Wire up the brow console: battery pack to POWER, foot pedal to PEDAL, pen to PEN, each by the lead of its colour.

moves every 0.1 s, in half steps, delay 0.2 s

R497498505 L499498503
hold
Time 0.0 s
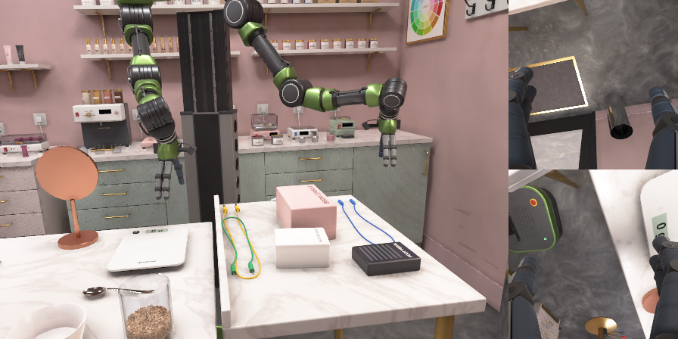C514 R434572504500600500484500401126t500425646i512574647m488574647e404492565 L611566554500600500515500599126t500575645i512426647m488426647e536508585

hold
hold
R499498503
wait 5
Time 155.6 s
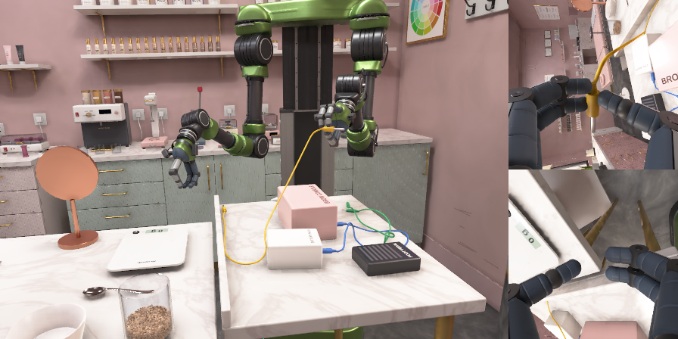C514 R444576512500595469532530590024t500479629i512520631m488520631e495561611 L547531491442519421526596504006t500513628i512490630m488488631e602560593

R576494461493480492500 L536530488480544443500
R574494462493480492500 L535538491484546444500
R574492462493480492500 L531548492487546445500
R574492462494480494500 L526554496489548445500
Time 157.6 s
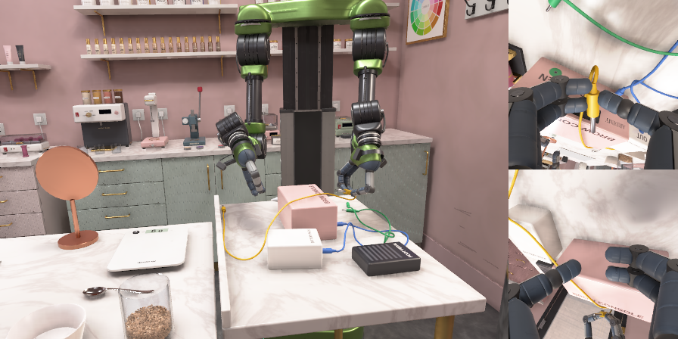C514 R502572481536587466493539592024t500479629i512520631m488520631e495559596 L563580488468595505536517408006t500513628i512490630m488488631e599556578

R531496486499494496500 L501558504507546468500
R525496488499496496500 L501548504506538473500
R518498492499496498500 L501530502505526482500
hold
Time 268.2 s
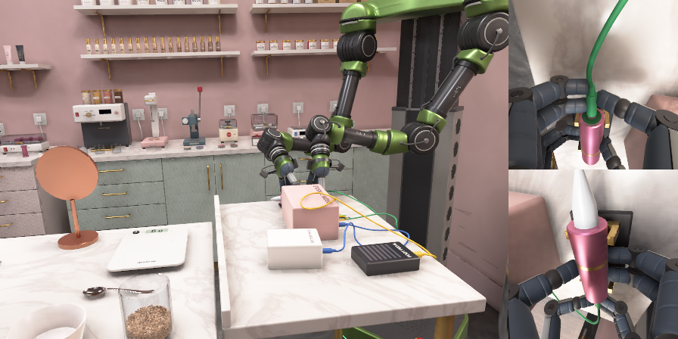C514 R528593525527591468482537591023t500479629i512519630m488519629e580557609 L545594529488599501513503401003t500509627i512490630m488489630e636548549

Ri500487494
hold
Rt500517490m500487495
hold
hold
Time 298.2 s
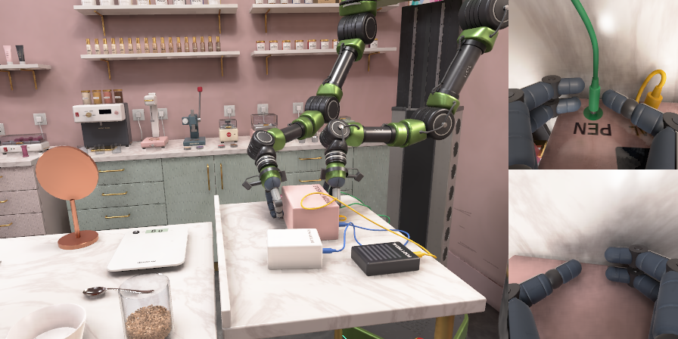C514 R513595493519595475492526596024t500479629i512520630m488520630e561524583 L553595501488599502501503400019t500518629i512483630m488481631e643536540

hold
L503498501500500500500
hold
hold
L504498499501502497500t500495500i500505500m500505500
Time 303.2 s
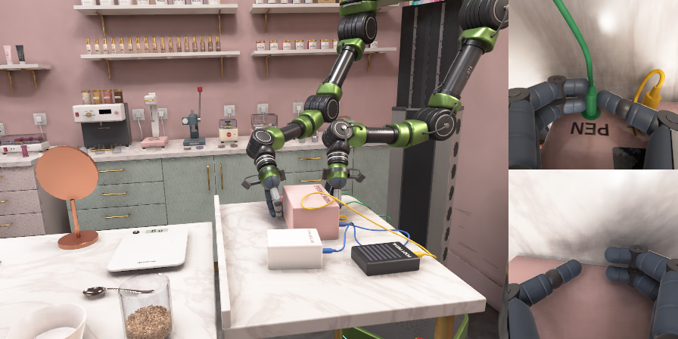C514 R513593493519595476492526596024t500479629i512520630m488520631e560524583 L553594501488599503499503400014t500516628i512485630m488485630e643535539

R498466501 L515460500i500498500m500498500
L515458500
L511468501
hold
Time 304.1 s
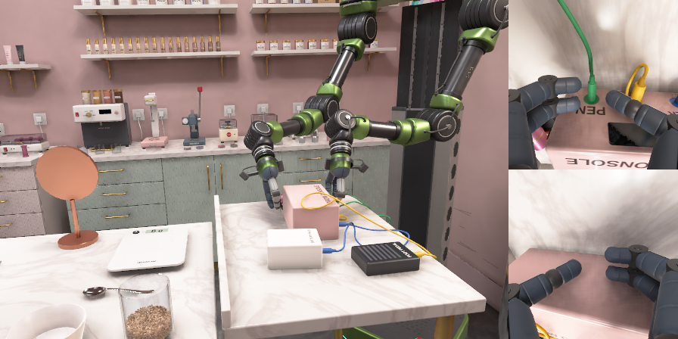C514 R512587493519595476492526596024t500479629i512520630m488520631e560524584 L555587501488599503500503400025t500522630i512480631m488480631e645536540

R484424536 L534424493t500511501
R484400549 L544398492
R492384555 L549384491
R506382553t500499500 L551382490
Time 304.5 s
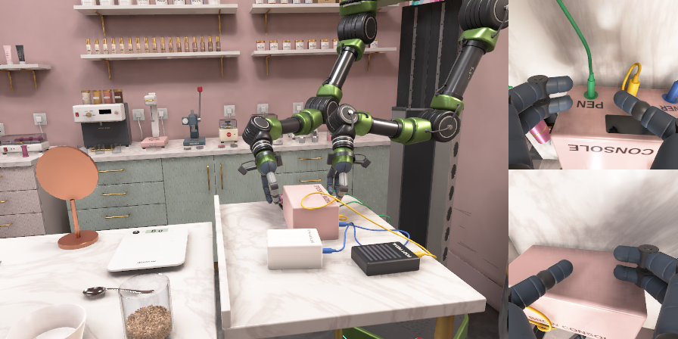C514 R510580496519595476492526596047t500468631i512531632m488531632e561526587 L558580500488599503499503400047t500533630i512469632m488468632e647537540

R514398544 L543400490
R517420532 L536422493
R515452520 L522452497
R509474510
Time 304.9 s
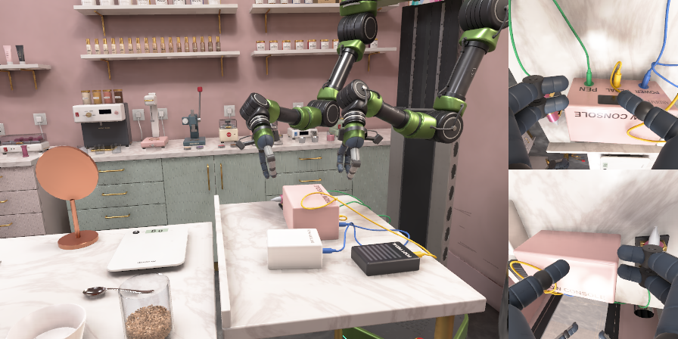C514 R510561504519595475492526596049t500466631i512532632m488533632e563529591 L565561499488599503499503400050t500534631i512467632m488467632e649538539

hold
hold
L502498499
R503498501
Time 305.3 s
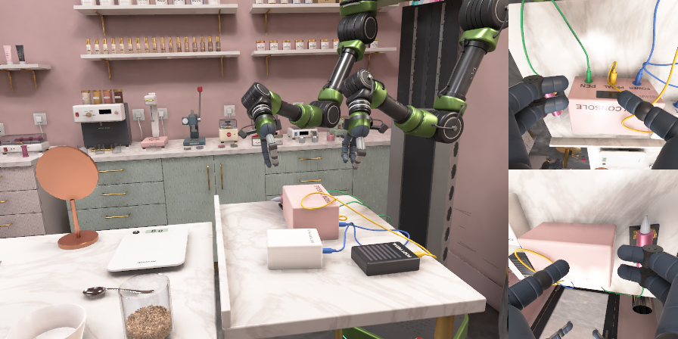C514 R511558506519595476492526596049t500466631i512533632m488533632e563529591 L567558498488599503499503400050t500534631i512467632m488467632e649538539

hold
hold
hold
hold
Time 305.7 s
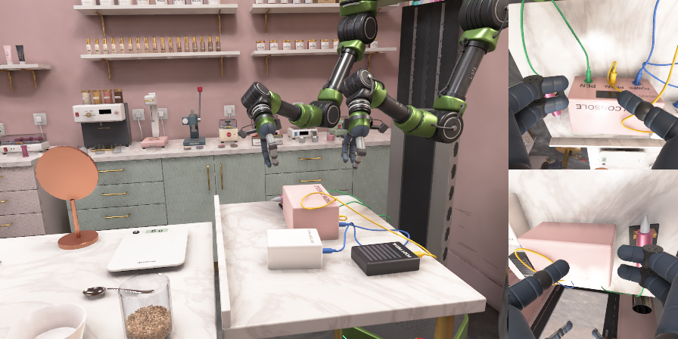C514 R511558506519595476492526596049t500466631i512533632m488533632e563529591 L567558498488599503499503400050t500534631i512467632m488467632e649538539

hold
hold
hold
hold
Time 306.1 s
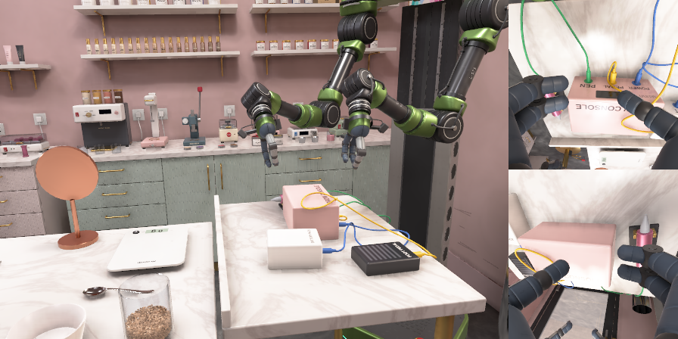C514 R511558506519595476492526596049t500466631i512533632m488533632e563529591 L566558498488599503499503400050t500534631i512467632m488467632e648538539

done
